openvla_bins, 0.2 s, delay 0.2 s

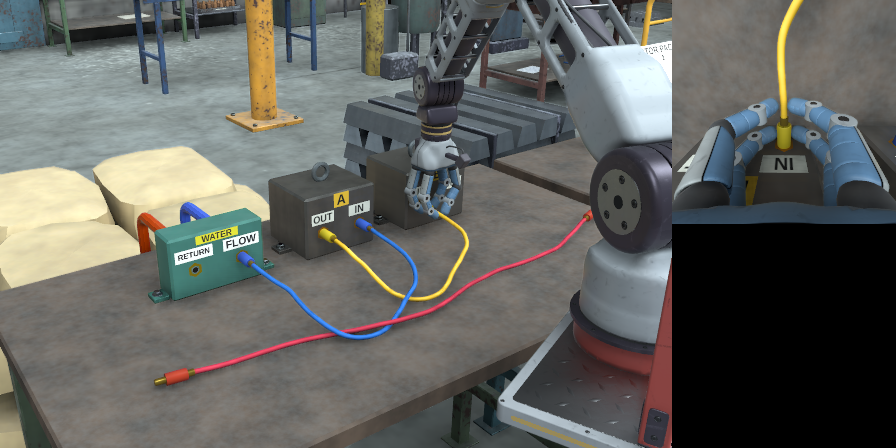R 195 -32 1541, 1 91 41, -81 25 -53, 9, tips 19 -13 146, 18 12 145, -18 15 146, -18 -16 145. Camera 1490, -1 -91 -40

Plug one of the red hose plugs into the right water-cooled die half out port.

128 128 128 128 128 128 77 127 129 128 128 127 128 128 126 128 128 131 128
